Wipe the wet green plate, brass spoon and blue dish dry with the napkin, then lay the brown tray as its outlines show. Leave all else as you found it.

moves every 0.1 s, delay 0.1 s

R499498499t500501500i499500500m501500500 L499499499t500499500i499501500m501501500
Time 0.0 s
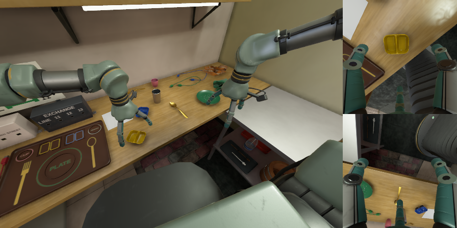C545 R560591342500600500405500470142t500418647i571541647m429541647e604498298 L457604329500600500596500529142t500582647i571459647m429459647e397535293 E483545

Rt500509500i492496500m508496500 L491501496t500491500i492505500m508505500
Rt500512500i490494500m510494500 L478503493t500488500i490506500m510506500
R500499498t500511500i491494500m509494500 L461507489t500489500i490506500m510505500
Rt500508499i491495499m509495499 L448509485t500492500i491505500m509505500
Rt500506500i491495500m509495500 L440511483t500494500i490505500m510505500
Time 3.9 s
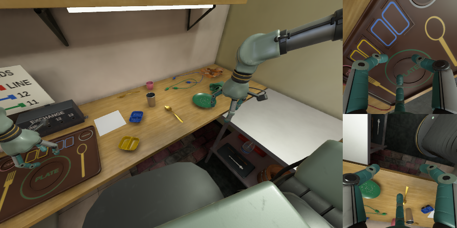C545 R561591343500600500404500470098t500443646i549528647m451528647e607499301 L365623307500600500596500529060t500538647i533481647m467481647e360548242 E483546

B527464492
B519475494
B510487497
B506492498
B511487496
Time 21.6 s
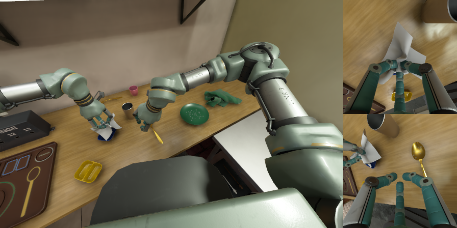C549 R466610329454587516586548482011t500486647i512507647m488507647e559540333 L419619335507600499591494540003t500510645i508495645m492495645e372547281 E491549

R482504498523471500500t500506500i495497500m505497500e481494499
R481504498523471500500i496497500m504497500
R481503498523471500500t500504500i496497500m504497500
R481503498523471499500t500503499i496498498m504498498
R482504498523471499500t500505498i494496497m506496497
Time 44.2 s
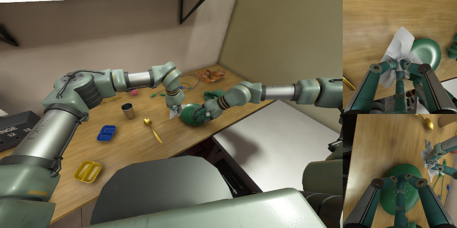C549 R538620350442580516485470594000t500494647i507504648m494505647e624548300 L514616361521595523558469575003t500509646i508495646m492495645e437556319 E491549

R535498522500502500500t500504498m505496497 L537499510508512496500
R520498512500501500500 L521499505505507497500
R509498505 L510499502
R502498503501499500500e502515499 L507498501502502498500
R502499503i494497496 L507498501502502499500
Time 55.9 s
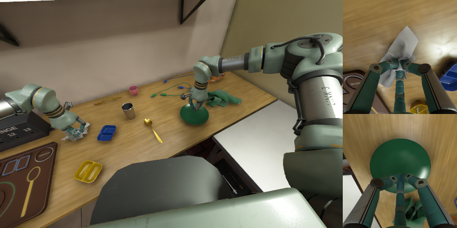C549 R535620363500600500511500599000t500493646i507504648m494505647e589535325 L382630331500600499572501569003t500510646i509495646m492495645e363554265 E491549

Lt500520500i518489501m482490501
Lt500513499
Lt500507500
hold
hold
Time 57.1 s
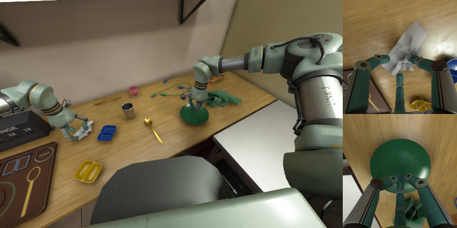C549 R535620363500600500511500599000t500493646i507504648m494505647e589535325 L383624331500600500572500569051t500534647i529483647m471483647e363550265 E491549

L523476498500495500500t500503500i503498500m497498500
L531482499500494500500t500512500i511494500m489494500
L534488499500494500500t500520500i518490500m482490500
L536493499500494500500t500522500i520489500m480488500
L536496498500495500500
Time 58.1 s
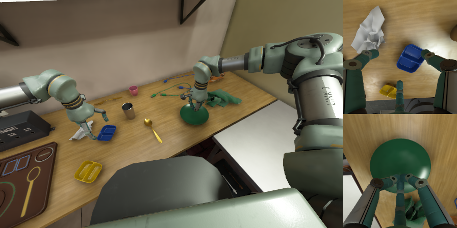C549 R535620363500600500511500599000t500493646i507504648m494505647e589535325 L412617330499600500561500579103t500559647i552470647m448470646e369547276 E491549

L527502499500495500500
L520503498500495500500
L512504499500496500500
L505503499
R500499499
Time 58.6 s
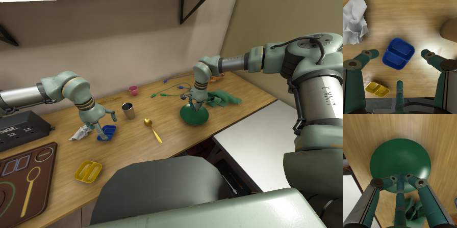C549 R535620363500600500511500599000t500493646i507504648m494505647e588535325 L420619330500600500555501583103t500560647i552470647m448470646e371549280 E491549

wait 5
L500499499
hold
hold
L500508499
L500516499
L500520499
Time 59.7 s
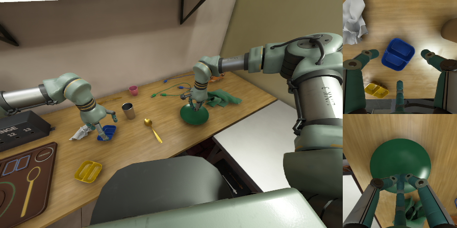C549 R535620363500600500511500599000t500493646i507504648m494505647e588535325 L420621330500600500555500583103t500560647i552470647m448470646e371549280 E491549

L501517499
L501513499
L501510499
L501506499
hold
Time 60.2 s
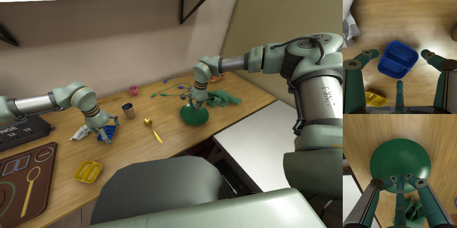C549 R535620363500600500511500599000t500493646i507504648m494505647e588535325 L420628330500600499555501583103t500560647i552470647m448470646e372554281 E491549

hold
Lt500495500i497501500m504502500
Lt500488500i490505500m510506500
Lt500489500
Lt500499500i498501500m503502500
Lt500498500i495503500m506503500
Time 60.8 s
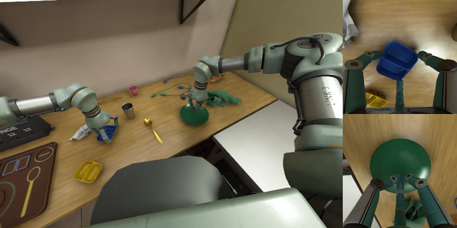C549 R535620363500600500511500599000t500493646i507504648m494505647e588535325 L420628330500600500555500583088t500551647i546473647m454474646e372554281 E491549

Lt500494499i491506499m510506499
Li490506499
Lt500490499i487507499m512507499
hold
Lm512506499
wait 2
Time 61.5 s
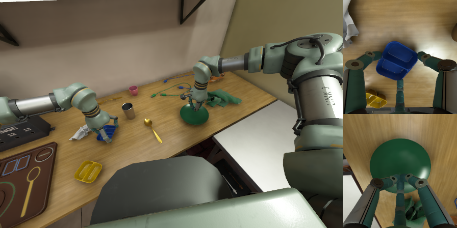C549 R535620363500600500511500599000t500493646i507504648m494505647e588535325 L420628330500600500555500583085t500550647i545474647m457476646e372554281 E491549

Rt500498501i499500499m500500499
Rt500476506i523514506m476514506
Rt500436503i558535502m443533503
Rt500412488i575544490m419546486
Rt500422476i566538478m432538479
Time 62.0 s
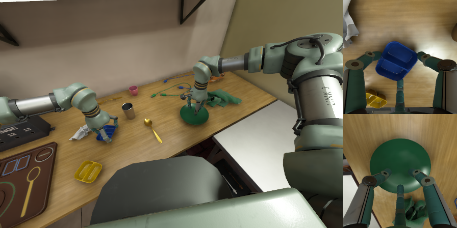C549 R535620363500600500511500599108t500437652i553531654m448532653e588535325 L420628330500600500555500583084t500550647i545474647m457476646e372554281 E491549

Ri542524476m460522479
Rt500481486m482510486 Li488508498m511504499
Rt500493494i510505491m492504492
Rt500496495i503501496
Rm498501497
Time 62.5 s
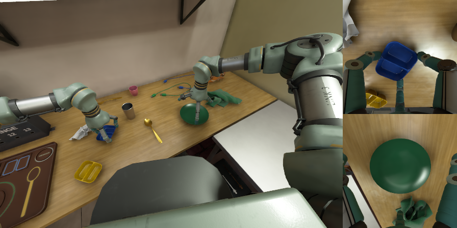C549 R535620363500600500511500599142t500390628i595555630m406554631e588535325 L420628330500600500555500583084t500550647i545474646m457476646e372554281 E491549

Rm498501497
R501502499t500501500i500500499m498501497
R500511500t500504503i496498504m503498501
R500520500t500501500i499500500m499500497
R500523500t500505504i493496506m503498502
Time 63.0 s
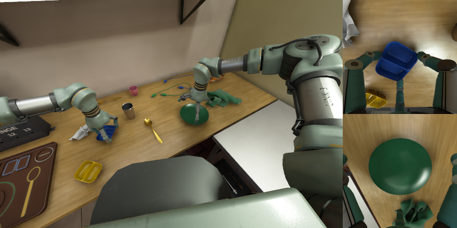C549 R535624364500600499511501599142t500393629i592553632m410552634e588537326 L420628330500600500555500583084t500550647i545474646m457476646e372554281 E491549

R501521499t500502502i499500500m496502496
R501516499t500503503i498498502m501499501
R500511499t500499500i502501498m499500499
R500505499t500499499
Rt500499499
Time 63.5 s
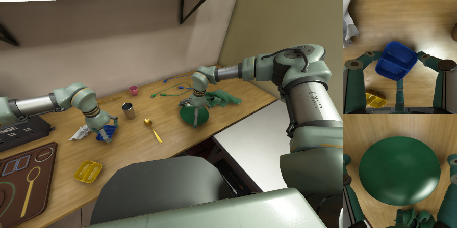C549 R535631364500600500511500599142t500395631i590552633m409552633e587542327 L420628330500600500555500583084t500550647i545474646m457476646e372554281 E491549

hold
Rt500508506i494496504m505498502
Rt500513510i489494508m510495506 Lm512503499
Ri489494509m510495507
Rt500511508i490494508m510494508
Rt500509506m510494508
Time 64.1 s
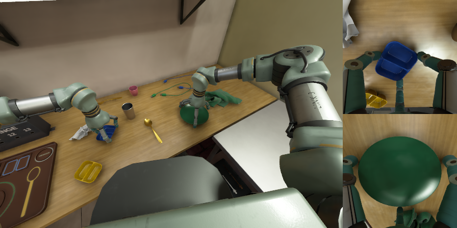C549 R535631364500600500511500599142t500407639i582547639m417548638e587542327 L420628330500600500555500583084t500550647i546474646m458475646e372554281 E491549

Rt500503502i499499500m504497503
Rt500500499i495497502
Rt500505501i487493506m510494504
Rt500512504i479488509m518490507 Li487507499m510505499
Rt500515506i477487509m521489508
Rt500515506
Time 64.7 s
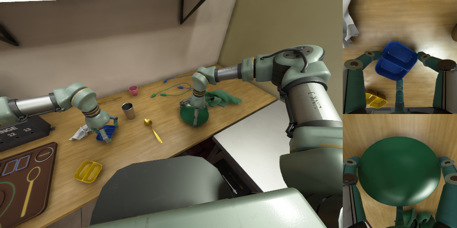C549 R535631364500600500511500599142t500409641i578545641m421545641e587542327 L420628330500600500555500583084t500550647i546474646m458475646e372554281 E491549

hold
hold
R500486499 L500484499
R500470499 L499469498
R500450499 L496453491
R498440498 L492446480t501491499i489507499m507504499
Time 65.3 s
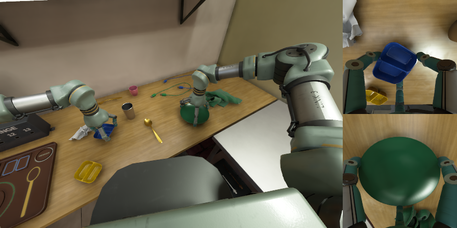C549 R535625363500600499511501599142t500410641i578544642m422545641e588537325 L420622330500600500555500583078t500548647i542475646m462477646e371550279 E491549

R486441495500504500500 L487446469t500494499i492506499m504502499
R471451491500508500500 L484451463t500495500i494505500m502501500
R454468488500512500500 L485463465t500497500i496504500m501500500
R444482486500513499500 L488473472t500498500i497504500m501500500
R438492484500513500500 L493485484m499500500
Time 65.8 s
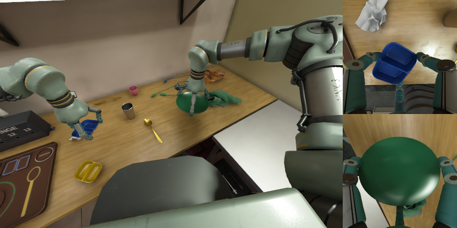C549 R526605362500600500520500598142t500410641i578544642m422545641e583526325 L414602318500600500555500583079t500548647i543474647m461477646e365541268 E491549

R438497483500513500500 Lt500498500i497503500
R438498483500514500500 Lt500498500i498503500
R438498483500514500500 Lt500499500
R438498483500514501500 Li498502500
R438498483501514501500
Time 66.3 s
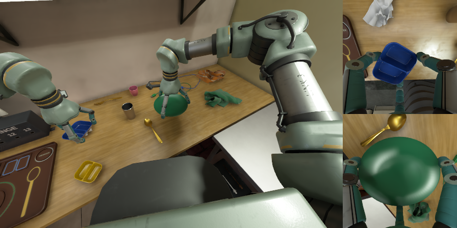C549 R494604354501600499543500591142t500410641i578544642m422545641e555526330 L413599314500600500555500583080t500548647i543475647m460477646e363540264 E491549

R439498483501514501500 Lt500498500m501501500
R439498483500514501500 Lt500497500i497503500
R439498483500514501500 Lm502501500
R441498483500514500500
R451498486501512500500 Lm501500500
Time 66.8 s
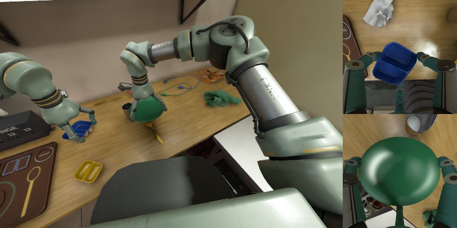C549 R468604347500600499560500580142t500410641i578544642m422545641e534528328 L413599314500600500555500583080t500548647i543474647m460477646e364540264 E491549

R464498489501509500500 Lt500498500
R481498494 Li498503500m500499500
R493498497500502501500 L502498499
Li498502500
R502498499t500515506i479487509m519490508 Li497502500m500501500
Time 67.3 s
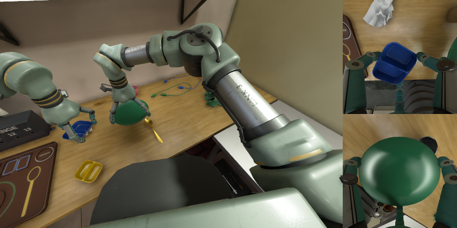C549 R453604344501600500570500572142t500410641i578544642m422545641e519531324 L413599314500600500555500583080t500548647i543475647m460477646e364540264 E491549

Lm501501500
Li497503500 B500501501
B498506511
Lm501500500 B496515527
B493525544
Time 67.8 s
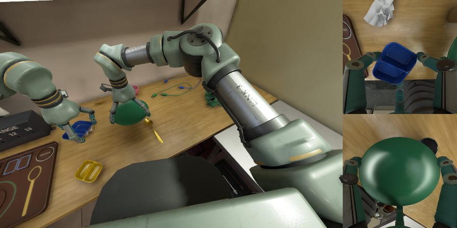C549 R452604343500600499570501571142t500410642i578544642m421545641e515531323 L412598314499600499555501583080t500548647i543474647m460477646e361540260 E491549

B491532555
B490534559
Ri479488508 Lm500499500 B491531554
B493523541
B496512522
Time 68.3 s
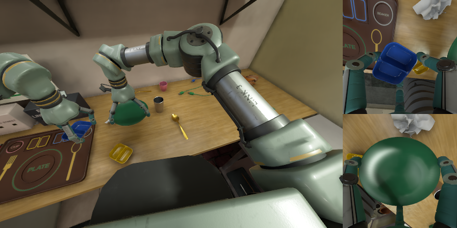C549 R453604343501600500570500572142t500410642i578544642m421545641e521531324 L413599314501600500555500583080t500548647i543474647m460477646e366540264 E491549

Lm501500500 B498506512
Lm501501500 B500511520
B500522537
B499532552
B498537559
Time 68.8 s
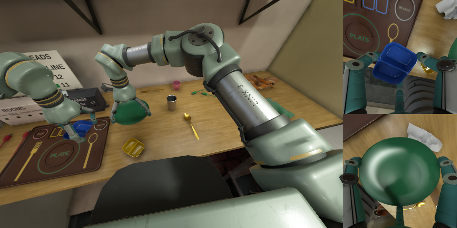C549 R451604343499600499570501572142t500410642i578545642m421545641e511531323 L411598313499600499555501583080t500548647i543474647m460477647e357540259 E491549

B498535556
B498527544
B499516526
Lm500499500 B500507513
B502508517
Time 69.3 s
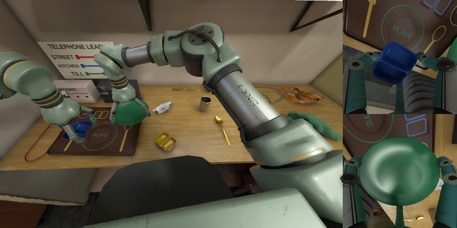C548 R455604344501600500570499572142t500410642i578545642m421545641e523530326 L415599314500600500555500583080t500548647i543474647m460477647e367540265 E492549

Rt499516506i480488508 B504518533
Lm501500500 B506530550
Lm501501500 B507536558
B507535557
B505529548
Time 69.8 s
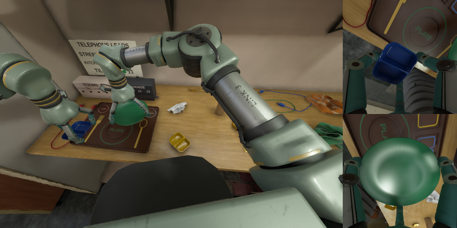C549 R451604343500600499570500572142t500411642i578545642m421545641e517531324 L412599314500600499555501583080t500548647i543474647m460476647e363540263 E491549

B503518531
hold
hold
hold
hold
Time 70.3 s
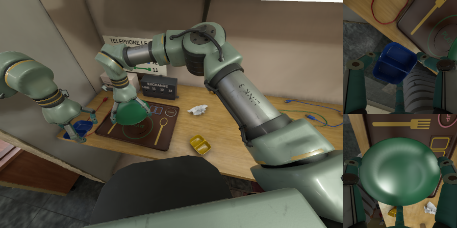C549 R454603344500600500570500571142t500411642i578545642m421545641e522530325 L414598314500600500555500583080t500548647i543474647m460477647e365540265 E491549

Lm500499500
hold
hold
Lm501501500
hold
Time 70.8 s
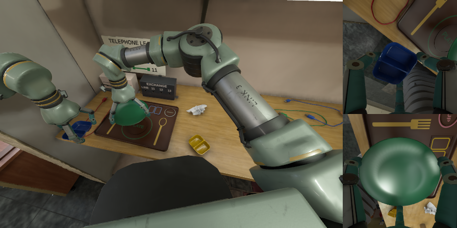C549 R453604343501600500570500572142t500411642i578545642m421545641e520531325 L413599314500600500555500583080t500548647i543474647m460476647e365540264 E491549

hold
hold
hold
R501509499
R502522499
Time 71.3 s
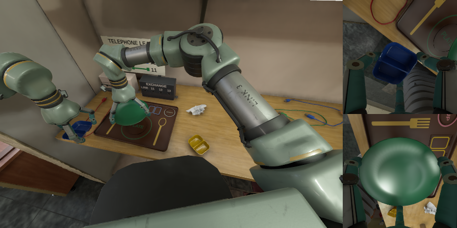C549 R453604343500600500570500572142t500411642i578545642m421545641e520531324 L413599314500600500555500583080t500548647i543474647m460477647e364540264 E491549

R503538499
R502545499t499516506i481488508 Lm500499500
R501542499
R501531499
R501516499501499500500 Lm501501500
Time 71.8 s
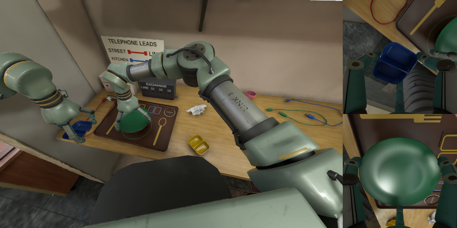C549 R453622344500600499570500572142t500411642i578545642m421545641e518543326 L413599314500600500555500583080t500548647i543474647m460476647e364540264 E491549

hold
hold
R502498499
hold
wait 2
R501505499 Lm500499500
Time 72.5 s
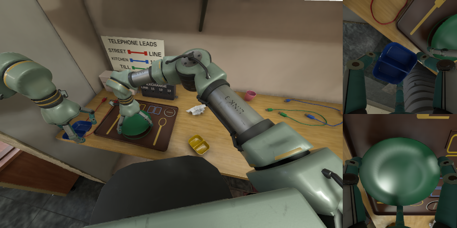C549 R453625344501600500569500572142t500411642i578545642m421545641e518544327 L413598314500600500555500583080t500548647i543474647m460477647e364540264 E491549

R501511499
R501513499
R501509499 Lm501501500
R501504499
hold
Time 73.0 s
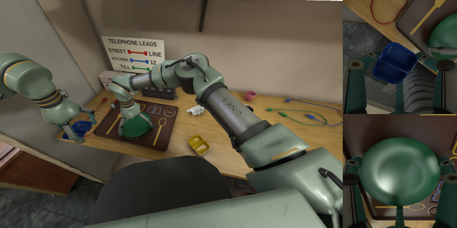C549 R453630344501600500569500572142t500411642i578545642m421545641e517547327 L413599314500600500555500583080t500548647i543474647m460477647e364540264 E491549

hold
R501499498t499512504i486492506m514492506
Rt500504502i495497503m505497503
Rt500499500i501500500m499500500
R501499499t500498499i502501499m498501499 Lm500499500
Rt500497498i502501498m497502498
Rt500496497i503502497m497502497
Rt500492493i507504493m493504493 Lm501501500
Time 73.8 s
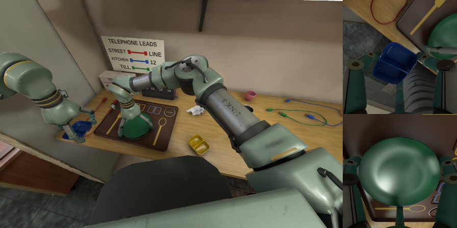C549 R453630344500600500569500572142t500408640i581547640m419547640e517548327 L413599314500600500555500583080t500548647i543474647m460476647e364540264 E491549

Rt500493495i506503495m495503496
Ri504502496
hold
hold
hold
R504485498 L511501509500494500500m500499500
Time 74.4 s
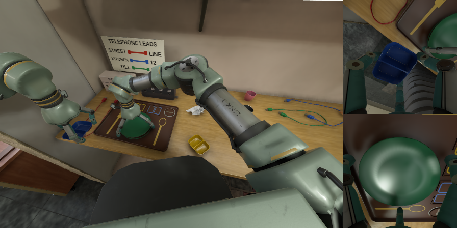C549 R453630344501600500569500572142t500400635i587550634m413550635e517548327 L413599314500600500555500583080t500548647i543474647m460477647e364540264 E491549

R509472498 L521504519500487500500
R524463496 L530506528500482500500
R540464493 L534508532500479500500m501501500
R553469490 L535508534501478500500
R558474488 L535509534501477501500
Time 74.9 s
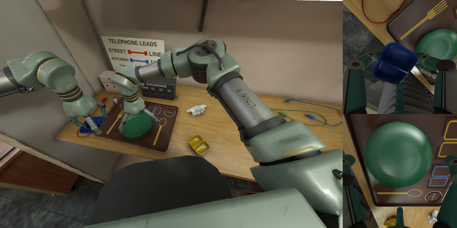C549 R462618342500600500569499572142t500400635i587550635m413550635e526538329 L423601324500600499534501594080t500548647i543474647m460477647e370541276 E491549

R560479488 L535508534501477501500
R560480488 L535508534500477500500
R561482488 L535508534500478500500
R561482488 L534508534501478500500m500499500
R561482488 L535509534501478500500
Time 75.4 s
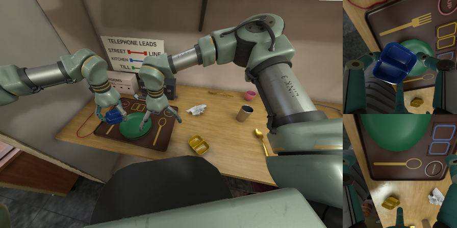C549 R489609337500600501569500572142t500400635i587550635m413550635e553527330 L439606341500600499499501600080t500548647i543474647m460477647e384544294 E491549

R559482489 L535508534501477500500
R549485490 L535508534501477500500
R536489492 L535508534501477500500m501501500
R520494495 L535509535501478500500
L536510537501479500500
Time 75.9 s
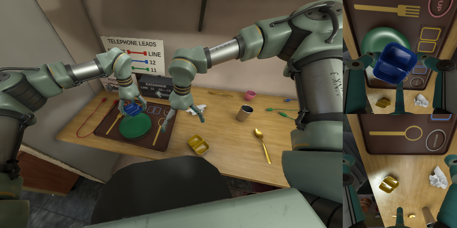C549 R511602333500600500569500572142t500400635i587550635m413550635e578521324 L456611359500600499460500592080t500548647i543474647m460477647e405550310 E491549

L537512538501479500500
L537514538501479500500
L532515532501478500500
L526516525501479500500
L516519516501485500500m500499500
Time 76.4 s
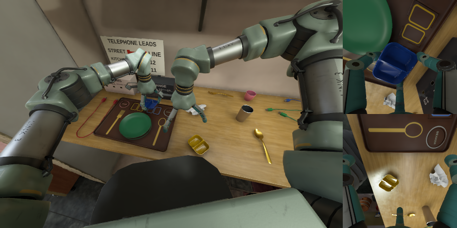C549 R512602332500600500569500572142t500400635i587550635m413550635e578521324 L472618375500600499431500573080t500548647i543474647m460477647e430556317 E491549

L509521508501492500500
L502515502
L500507499501499500500m501501500
L499500499
hold
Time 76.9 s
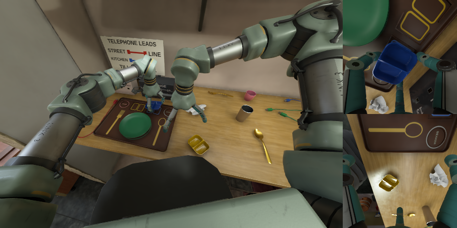C549 R512602332500600500569500572142t500400635i587550635m413550635e578521324 L474624377500600500426500567080t500548647i543474647m460477647e435560318 E491549

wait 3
R499498499 L499498498m500499500
hold
Li498502500
Lm500501500
Li497503500m501501500
hold
hold
L499504498
L499509498
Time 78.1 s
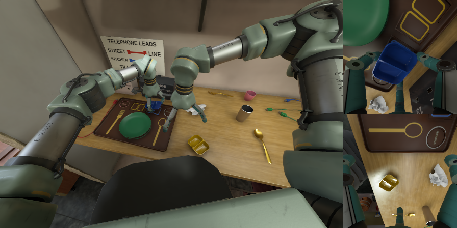C549 R512602332500600500569500572142t500400635i587550635m413550635e578521324 L474624377500600500426500567080t500548647i543474647m460477647e435560318 E491549

L499511498
R499499499 L500509498i498503500
L500507498
L500505498
L499503498i498502500
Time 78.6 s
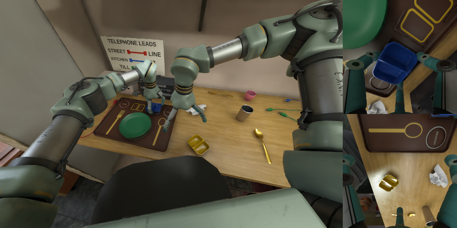C549 R512602332500600500569500572142t500400635i587550635m413550635e578521324 L474629377500600500426500567080t500548647i543475647m460477647e435563318 E491549

Lt500499500m500500499
hold
hold
hold
Li499500500
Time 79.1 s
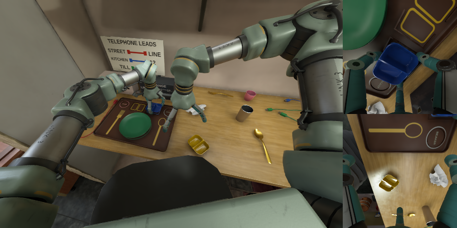C549 R512602333500600500569500572142t500400635i587550635m413550635e578521324 L474630377500600500426500567080t500548647i543475647m460477646e435563318 E491549

hold
Lt500501500i501500500m499500500
Lt500503500i502499500m498499500
Lt500504500i504498500m497498500
Lt500505500i505497500m495497500
Lt500508500i507496500m489494501
Li505497500m488493501
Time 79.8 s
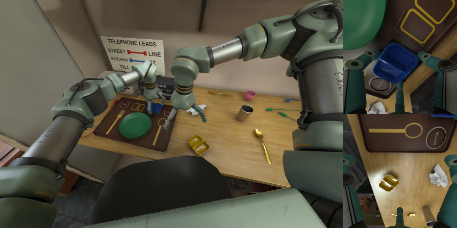C549 R512602333500600500569500572142t500400635i587550635m413550635e578521324 L474630377500600500426500567088t500552647i547473647m457475646e435563318 E491549

Li502498500m489494501
hold
hold
Lm498500499
hold
